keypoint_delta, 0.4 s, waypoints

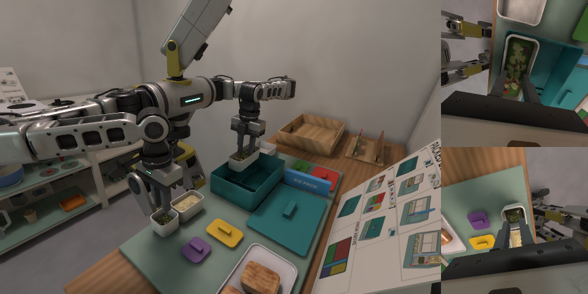R -130 354 388, 0 100 0, -80 0 60, 20. L 103 333 657, 0 100 1, 80 0 -61, 33. Base. Camera 449, 2 44 90, 100 -4 0

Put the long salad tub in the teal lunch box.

R499500499502499502502499502 L501538502506499493492499504 B500500500
